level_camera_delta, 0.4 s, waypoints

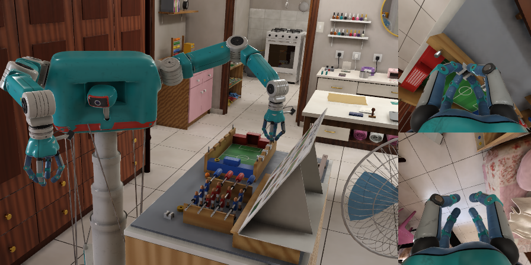R -403 511 1023, -1 100 1, 10 1 -100, 27, tips 0 -20 123, 21 0 123, 0 20 123, -21 0 123. L 334 579 1622, 1 100 1, 93 0 -37, 14, tips 0 15 123, 14 0 123, 0 -13 123, -15 0 123. Base. Camera 675, 1 33 94, 100 -4 0

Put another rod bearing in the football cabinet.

R500500500500499502501t500500500i500500500m500501500r500500500 L500500500499500500509t500504500i504500500m500495500r496500500 B500500500
